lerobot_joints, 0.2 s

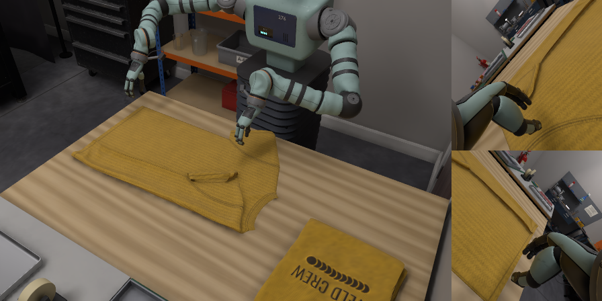R joints 48 75 -43 105 76 -67 57, 548 -327 107, 0 0 -100, 99 11 0, 38, tips 12 14 104, 17 65 105, 3 65 105. L joints 50 44 -44 116 65 -113 105, 510 146 85, 1 0 -100, -99 -11 0, 32, tips 13 -17 105, 18 -62 105, 3 -62 105. Torso joints 231. Base. Camera 1394 729 923, -61 -46 -65, -60 80 1
{"right_j1.pos": 47.8, "right_j2.pos": 74.9, "right_j3.pos": -42.7, "right_j4.pos": 105.0, "right_j5.pos": 76.3, "right_j6.pos": -66.8, "right_j7.pos": 57.3, "right_grip.pos": 47, "right_thumb_x.pos": 12.4, "right_thumb_y.pos": 14.4, "right_thumb_z.pos": 104.3, "right_index_x.pos": 17.5, "right_index_y.pos": 64.6, "right_index_z.pos": 105.3, "right_middle_x.pos": 3.3, "right_middle_y.pos": 65.0, "right_middle_z.pos": 105.2, "left_j1.pos": 50.5, "left_j2.pos": 43.8, "left_j3.pos": -44.4, "left_j4.pos": 115.6, "left_j5.pos": 64.8, "left_j6.pos": -112.8, "left_j7.pos": 104.9, "left_grip.pos": 40, "left_thumb_x.pos": 12.6, "left_thumb_y.pos": -16.9, "left_thumb_z.pos": 104.7, "left_index_x.pos": 17.5, "left_index_y.pos": -61.8, "left_index_z.pos": 105.3, "left_middle_x.pos": 3.2, "left_middle_y.pos": -62.0, "left_middle_z.pos": 105.2, "t1.pos": 230.7, "forward.pos": 0.0, "left.pos": 0.0, "turn_left.pos": 0.0}

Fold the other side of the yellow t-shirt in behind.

{"right_j1.pos": 46.0, "right_j2.pos": 74.1, "right_j3.pos": -43.0, "right_j4.pos": 104.3, "right_j5.pos": 73.9, "right_j6.pos": -64.8, "right_j7.pos": 56.8, "right_grip.pos": 47, "right_thumb_x.pos": 12.6, "right_thumb_y.pos": 14.0, "right_thumb_z.pos": 104.3, "right_index_x.pos": 17.4, "right_index_y.pos": 64.7, "right_index_z.pos": 105.3, "right_middle_x.pos": 3.3, "right_middle_y.pos": 65.1, "right_middle_z.pos": 105.2, "left_j1.pos": 47.6, "left_j2.pos": 45.5, "left_j3.pos": -44.7, "left_j4.pos": 122.2, "left_j5.pos": 66.2, "left_j6.pos": -117.0, "left_j7.pos": 109.8, "left_grip.pos": 42, "left_thumb_x.pos": 12.7, "left_thumb_y.pos": -16.4, "left_thumb_z.pos": 104.7, "left_index_x.pos": 17.5, "left_index_y.pos": -62.3, "left_index_z.pos": 105.3, "left_middle_x.pos": 3.2, "left_middle_y.pos": -62.4, "left_middle_z.pos": 105.2, "t1.pos": 230.7, "forward.pos": 0.1, "left.pos": 0.0, "turn_left.pos": 0.0}
